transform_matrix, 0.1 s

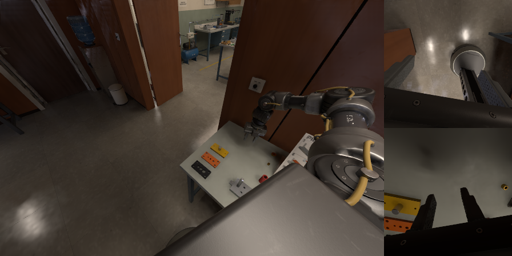R 400 -592 122, 0 0 -100, -71 -71 0, 43. L 467 429 473, 0 0 -100, 0 -100 0, 110. Base. Head -28 46. Camera 122 -38 748, 61 -33 -72, -47 -88 0
right matrix: 0.706 -0.708 0.000 0.400 -0.708 -0.706 0.001 -0.592 -0.001 0.000 -1.000 0.122; gripper: 0.043
left matrix: 1.000 0.001 -0.001 0.467 0.001 -1.000 -0.001 0.429 -0.001 0.001 -1.000 0.473; gripper: 0.110
base: 0.000 0.000 0.000
head: -0.487 0.801

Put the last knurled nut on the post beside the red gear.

right matrix: 0.930 -0.368 0.007 0.383 -0.368 -0.930 -0.002 -0.639 0.008 -0.001 -1.000 0.122
left matrix: 1.000 0.001 0.000 0.466 0.001 -1.000 0.000 0.429 0.000 0.000 -1.000 0.474
base: 0.000 0.000 0.001
